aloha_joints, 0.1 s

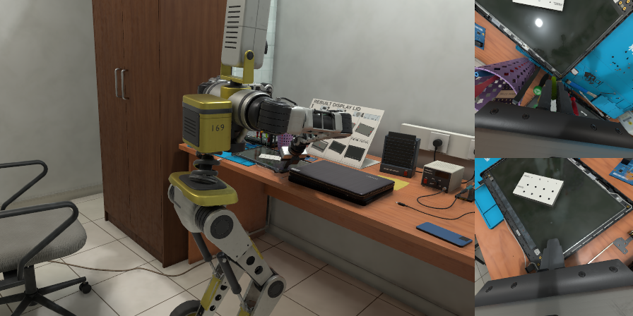R joints 81 -3 -112 76 -98 28 7, 427 200 772, 13 63 -77, 98 -21 -1, 0. L joints 89 61 -94 59 -87 81 38, 516 503 866, 9 -1 -100, -64 76 -7, 10. Torso joints 343. Base. Camera -632 -1185 1320, 48 83 -29, 87 -49 4
[1.558, 1.069, -1.639, 1.028, -1.523, 1.407, 0.657, 0.09, 1.420, -0.047, -1.950, 1.333, -1.706, 0.485, 0.117, 0.00, 0.343, 0.000, 0.000, 0.000]

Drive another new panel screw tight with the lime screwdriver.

[1.584, 1.068, -1.690, 1.028, -1.502, 1.392, 0.122, 0.00, 1.422, -0.050, -1.954, 1.329, -1.695, 0.487, 0.113, 0.00, 0.341, 0.000, 0.000, 0.000]
